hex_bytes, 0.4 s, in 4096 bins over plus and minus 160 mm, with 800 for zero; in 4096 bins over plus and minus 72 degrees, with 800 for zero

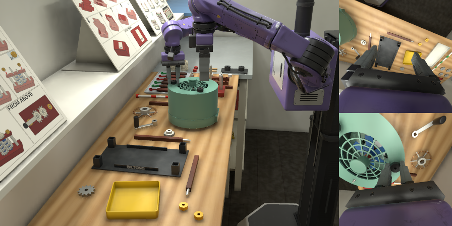R 0 521 1496, 0 100 0, -99 0 -10, 26. L 95 352 1084, 0 100 0, -6 0 -100, 94. Base. Camera 704, -1 41 91, 100 3 0

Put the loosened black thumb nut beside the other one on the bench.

80A8087E58007FE27DFFF800800800800800800000800800800
